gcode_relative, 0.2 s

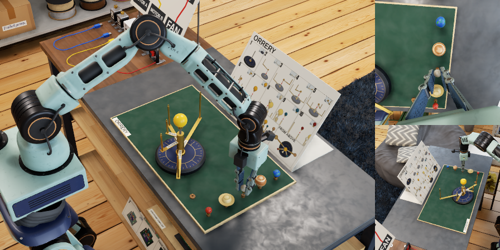R 518 -286 59, 0 -1 -100, 32 -95 1, 19. Base. Camera -186 -1033 1242, 41 61 -68, 84 -55 1

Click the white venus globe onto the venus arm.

G91 G1 X-0.4 Y0.5 Z34.3 A-0.1 B-0.1 C5.4 S0.0
